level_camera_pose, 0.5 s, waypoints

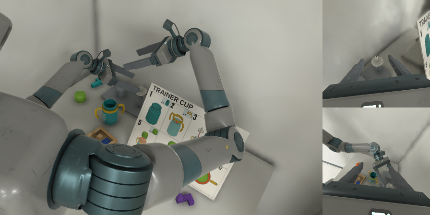R -27 610 870, -76 57 30, 37 0 93, 98. L -25 820 992, 81 53 24, 29 0 -96, 92. Base. Camera 986, 8 69 72, 99 -12 0
R493652468424557530537500593098 L494705498581553524529500404092 B500500500

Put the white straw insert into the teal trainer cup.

L503714500581553524529500404045
